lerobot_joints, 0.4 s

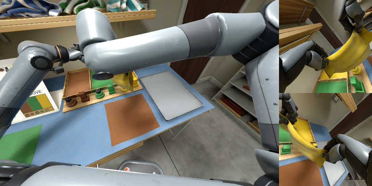R joints 111 33 -77 114 78 -105 119, 470 92 1041, 7 -6 -100, 94 -32 8, 0, tips 18 45 121, 24 58 125, 6 53 123, -14 43 57. L joints 5 66 16 130 86 -52 -4, 542 249 1038, 41 -32 -85, -64 56 -52, 0, tips 19 -46 120, 25 -61 125, 6 -60 125, -13 -54 121. Torso joints 545. Base. Head 5 49. Camera 128 7 1297, 66 5 -75, 8 -100 0
{"right_j1.pos": 111.2, "right_j2.pos": 33.0, "right_j3.pos": -77.1, "right_j4.pos": 114.4, "right_j5.pos": 78.0, "right_j6.pos": -104.7, "right_j7.pos": 119.1, "right_grip.pos": 0, "right_thumb_x.pos": 18.1, "right_thumb_y.pos": 45.4, "right_thumb_z.pos": 120.8, "right_index_x.pos": 24.5, "right_index_y.pos": 58.3, "right_index_z.pos": 125.5, "right_middle_x.pos": 5.6, "right_middle_y.pos": 52.6, "right_middle_z.pos": 122.7, "right_ring_x.pos": -13.5, "right_ring_y.pos": 42.6, "right_ring_z.pos": 56.8, "left_j1.pos": 4.7, "left_j2.pos": 66.1, "left_j3.pos": 16.0, "left_j4.pos": 130.2, "left_j5.pos": 86.3, "left_j6.pos": -52.2, "left_j7.pos": -4.2, "left_grip.pos": 0, "left_thumb_x.pos": 19.0, "left_thumb_y.pos": -45.6, "left_thumb_z.pos": 120.4, "left_index_x.pos": 24.8, "left_index_y.pos": -61.2, "left_index_z.pos": 124.9, "left_middle_x.pos": 5.6, "left_middle_y.pos": -60.1, "left_middle_z.pos": 124.7, "left_ring_x.pos": -13.2, "left_ring_y.pos": -53.9, "left_ring_z.pos": 120.7, "t1.pos": 545.1, "forward.pos": 0.0, "left.pos": 0.0, "turn_left.pos": 0.0, "pan.pos": 4.7, "tilt.pos": 48.6}

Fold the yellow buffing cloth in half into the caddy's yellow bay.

{"right_j1.pos": 116.4, "right_j2.pos": 30.7, "right_j3.pos": -81.7, "right_j4.pos": 110.3, "right_j5.pos": 79.8, "right_j6.pos": -103.5, "right_j7.pos": 121.5, "right_grip.pos": 0, "right_thumb_x.pos": 22.1, "right_thumb_y.pos": 73.2, "right_thumb_z.pos": 105.4, "right_index_x.pos": 22.5, "right_index_y.pos": 36.1, "right_index_z.pos": 115.2, "right_middle_x.pos": 5.6, "right_middle_y.pos": 38.8, "right_middle_z.pos": 114.6, "right_ring_x.pos": -13.4, "right_ring_y.pos": 42.6, "right_ring_z.pos": 56.7, "left_j1.pos": 6.7, "left_j2.pos": 56.9, "left_j3.pos": 15.9, "left_j4.pos": 123.0, "left_j5.pos": 97.2, "left_j6.pos": -49.3, "left_j7.pos": -21.9, "left_grip.pos": 0, "left_thumb_x.pos": 21.7, "left_thumb_y.pos": -72.2, "left_thumb_z.pos": 105.3, "left_index_x.pos": 22.8, "left_index_y.pos": -38.0, "left_index_z.pos": 114.8, "left_middle_x.pos": 5.6, "left_middle_y.pos": -48.5, "left_middle_z.pos": 119.6, "left_ring_x.pos": -13.3, "left_ring_y.pos": -53.9, "left_ring_z.pos": 120.7, "t1.pos": 545.6, "forward.pos": 0.0, "left.pos": 0.0, "turn_left.pos": 0.0, "pan.pos": 4.7, "tilt.pos": 48.6}
